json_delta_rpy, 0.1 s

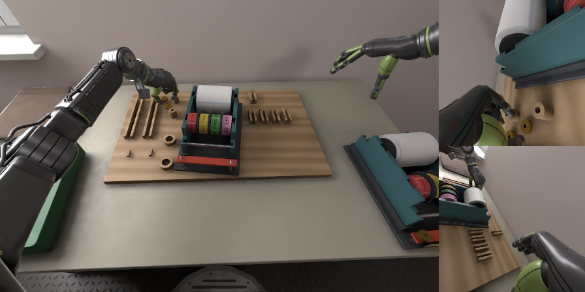R 569 -353 220, 6 19 -98, 71 68 18, 96, tips 15 -12 123, 21 106 124, 4 107 126, -12 107 121, -28 104 102. L 693 187 62, 22 14 -97, -53 85 0, 18, tips 15 -24 124, 15 -70 125, 6 -44 75, -10 -40 66, -21 -39 60. Base. Head 0 52. Camera 99 -2 545, 62 0 -79, 0 -100 0

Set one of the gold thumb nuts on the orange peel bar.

{"left": {"position": {"x": 0.0, "y": -0.8, "z": -7.8}}}
